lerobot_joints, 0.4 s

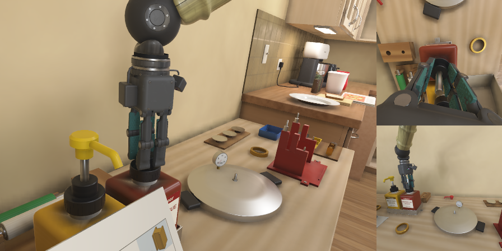R joints 136 -5 39 90 152 56 163, 719 150 208, -1 -1 -100, -92 38 1, 32. Torso joints 591. Camera 420 479 418, 52 -79 -32, -81 -57 11
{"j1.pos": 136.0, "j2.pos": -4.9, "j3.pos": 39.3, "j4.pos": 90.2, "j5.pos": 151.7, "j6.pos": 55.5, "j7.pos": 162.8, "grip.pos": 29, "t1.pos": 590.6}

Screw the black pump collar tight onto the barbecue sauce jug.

{"j1.pos": 136.1, "j2.pos": -5.1, "j3.pos": 39.1, "j4.pos": 90.1, "j5.pos": 152.0, "j6.pos": 55.3, "j7.pos": 163.7, "grip.pos": 43, "t1.pos": 590.6}
